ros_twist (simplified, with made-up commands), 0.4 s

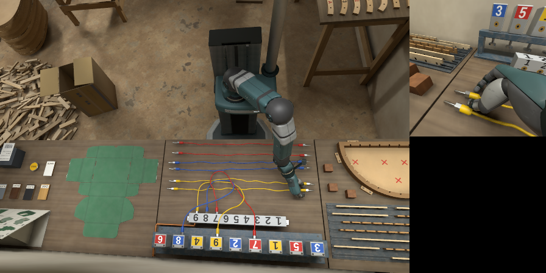R 505 335 14, 3 57 -82, 100 -8 -2, 12, tips 16 27 124, 16 64 125, 7 44 74. Base. Camera 755 30 1388, -37 -14 -92, -5 99 -14

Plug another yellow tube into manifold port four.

twist: {linear: {x: 0.000, y: 0.000, z: -0.008}, angular: {x: 0.00, y: 0.00, z: 0.00}}
gripper: {position: 0.004}
thumb: {thumb_x: 0.001, thumb_y: 0.019, thumb_z: -0.005}
index: {index_x: 0.004, index_y: -0.021, index_z: -0.006}
middle: {middle_x: 0.000, middle_y: 0.000, middle_z: -0.005}
cmd_vel: {linear: {x: 0.000, y: 0.000}, angular: {z: 0.000}}
